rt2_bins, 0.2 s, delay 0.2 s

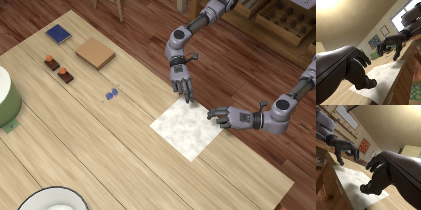R 428 -67 50, 38 63 -67, 47 49 73, 49, tips 15 14 124, 23 78 126, 5 78 125, -11 40 66, -27 38 60. L 428 67 51, 39 -63 -67, -47 49 -73, 48, tips 15 -15 124, 23 -78 126, 5 -78 125, -11 -40 66, -27 -38 60. Base. Camera 973 344 1120, -35 -38 -86, -70 71 -3

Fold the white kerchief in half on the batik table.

0 119 124 109 142 129 118 127 128 128 128 128 128 128 128 128 128 128 128 128 128 128 128 119 132 110 114 128 139 128 128 128 128 128 128 128 128 128 128 128 128 128 128 128 128 128 128 128
